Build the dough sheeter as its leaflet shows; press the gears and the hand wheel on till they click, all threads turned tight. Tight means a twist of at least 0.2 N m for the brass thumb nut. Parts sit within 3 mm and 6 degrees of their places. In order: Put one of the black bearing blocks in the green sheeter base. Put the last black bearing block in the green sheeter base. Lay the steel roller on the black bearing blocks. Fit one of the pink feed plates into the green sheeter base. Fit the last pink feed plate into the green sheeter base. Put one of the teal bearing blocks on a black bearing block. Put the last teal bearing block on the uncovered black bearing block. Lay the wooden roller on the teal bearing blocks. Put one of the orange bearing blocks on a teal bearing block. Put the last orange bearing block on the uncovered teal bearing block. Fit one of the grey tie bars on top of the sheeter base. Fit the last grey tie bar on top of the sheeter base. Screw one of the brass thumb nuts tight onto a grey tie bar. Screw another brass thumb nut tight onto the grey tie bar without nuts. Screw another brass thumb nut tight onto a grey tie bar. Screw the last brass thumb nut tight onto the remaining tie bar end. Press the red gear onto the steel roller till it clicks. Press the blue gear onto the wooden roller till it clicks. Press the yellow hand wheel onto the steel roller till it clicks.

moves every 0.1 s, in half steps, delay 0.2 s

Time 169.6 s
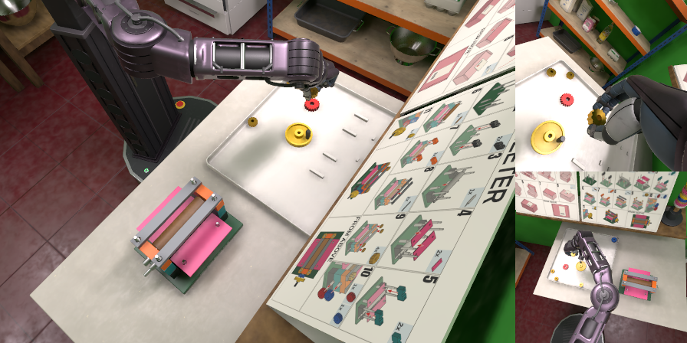C561 R524651379500600501559500580019t512523604i520555605m505555605r491535547l482535543e447599366

B512475427
B513474423
B512474423
B512474424
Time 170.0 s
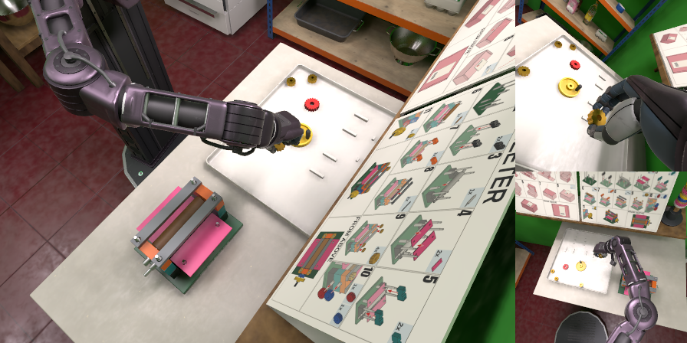C561 R497651339500600501577500564019t512523604i520555605m505555605r491535547l482535543e423599347

B512475425
B511477433
R502498504498500501500 B510480440
B508483448
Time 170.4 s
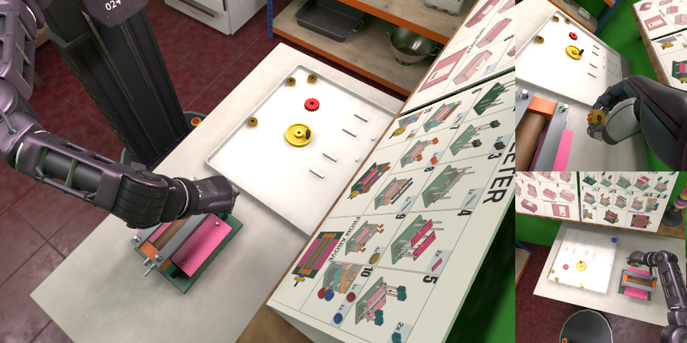C561 R466651310500600501589500546019t512523604i520555605m505555605r491535547l482535543e395599334

B507486459
B505490471
B503494483
hold
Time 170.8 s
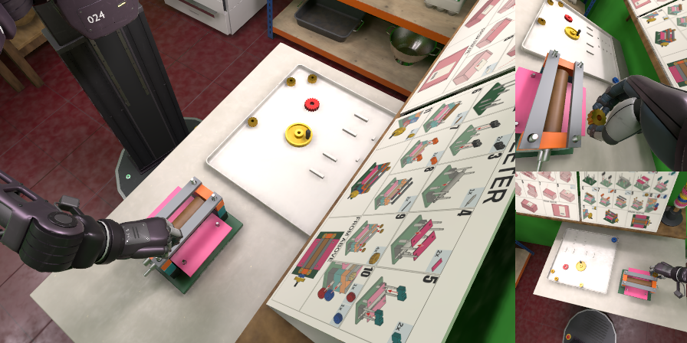C561 R449650299500600500593500536019t512523604i520555605m505555605r491535547l482535543e378599329

hold
hold
hold
hold
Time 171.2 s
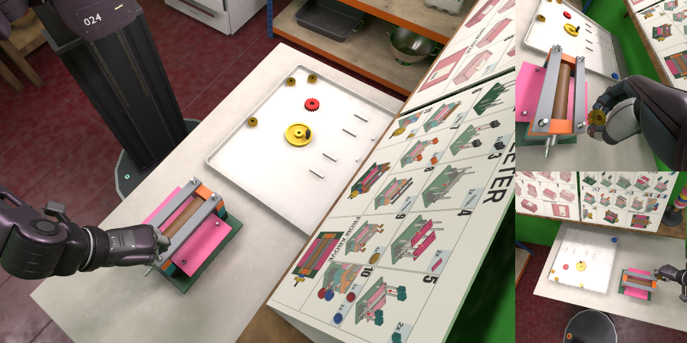C561 R448650298500600500594500535019t512523604i520555605m505555605r491535547l482535543e376599329

R501514502
R504528503
R504524503
hold
